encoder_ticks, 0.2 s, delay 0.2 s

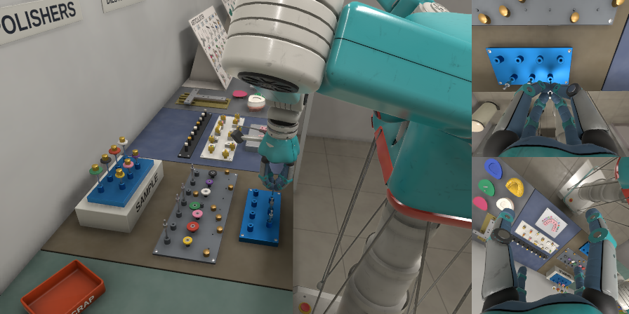R joints 113 73 -75 115 123 -97 -21, 354 -224 1182, 0 0 -100, 0 100 0, 126, tips 0 -73 123, 72 0 123, 0 72 123, -72 0 123. L joints 103 45 -105 124 -88 59 56, 337 125 920, 1 0 -100, 78 -63 1, 3, tips 0 8 123, 8 0 123, 0 -9 123, -8 0 123. Torso joints 453. Camera 293 676 1341, 20 -81 -55, -96 -26 4
3330,2874,1192,3356,3452,943,1808,126,0,-73,123,72,0,123,0,72,123,-72,0,123,3223,2565,853,3463,1043,2720,2690,3,0,8,123,8,0,123,0,-9,123,-8,0,123,453

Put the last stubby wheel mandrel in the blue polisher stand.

3330,2873,1192,3356,3452,943,1808,126,0,-73,123,72,0,123,0,72,123,-72,0,123,3217,2562,850,3460,1036,2718,2691,0,0,1,119,-2,0,117,0,1,118,1,0,118,453
